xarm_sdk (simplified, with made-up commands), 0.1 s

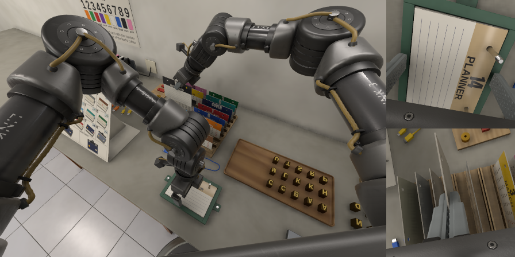R 704 -7 186, 35 46 -82, 77 -63 -2, 1. L 330 -14 35, 0 1 -100, 81 -59 0, 110. Base. Head -6 50. Camera 127 -8 584, 64 -7 -76, -11 -99 0
right.set_servo_cartesian([703.5, -6.6, 186.3, -178.5, -35.0, 50.0])
right.set_gripper_position(8)
left.set_servo_cartesian([329.8, -13.7, 35.1, -179.8, -0.3, 54.0])
left.set_gripper_position(850)
base.move(0.0, 0.0, 0.0)
head.move(-6.3, 49.6)

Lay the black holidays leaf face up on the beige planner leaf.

right.set_servo_cartesian([693.9, -10.0, 219.0, -174.1, -34.9, 47.9])
right.set_gripper_position(0)
left.set_servo_cartesian([337.8, -13.4, 69.9, -181.6, -0.2, 54.0])
base.move(-0.1, 0.0, 0.0)
